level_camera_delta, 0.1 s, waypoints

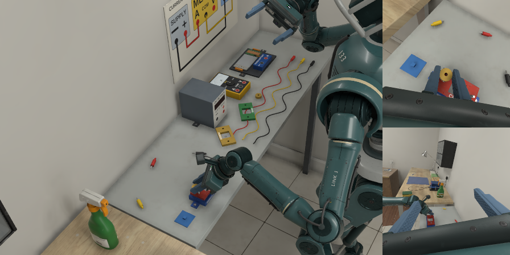R 155 757 1260, -75 7 -65, -62 -40 67, 110. L -83 1145 974, -66 73 17, 24 -1 97, 25. Base. Camera 1214, -6 67 74, 100 9 0

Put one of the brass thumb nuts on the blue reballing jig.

R500500500 L508505500499502500493 B500500500
